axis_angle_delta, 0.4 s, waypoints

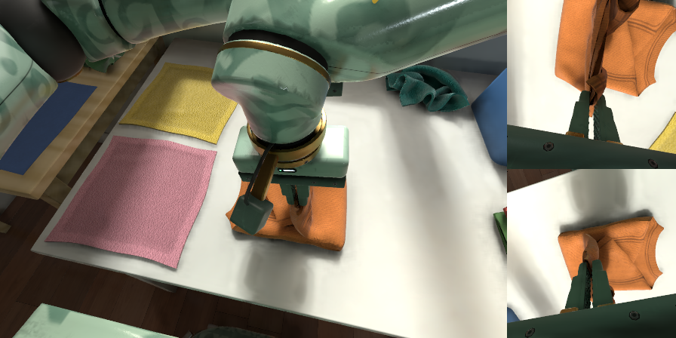R 377 -15 141, 5 -21 -98, 0 98 -21, 5. L 507 -9 143, -4 -20 -98, 0 98 -20, 7. Base. Head 12 57. Camera 215 14 447, 53 11 -84, 20 -98 0

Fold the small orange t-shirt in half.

right position: 0.0 2.1 -1.5; rotation: -1.00 -0.06 0.00 6.4; gripper: 0.7
left position: 0.0 2.1 -1.5; rotation: -1.00 0.00 0.00 6.4; gripper: 0.7
base: 0.0 0.0 0.0
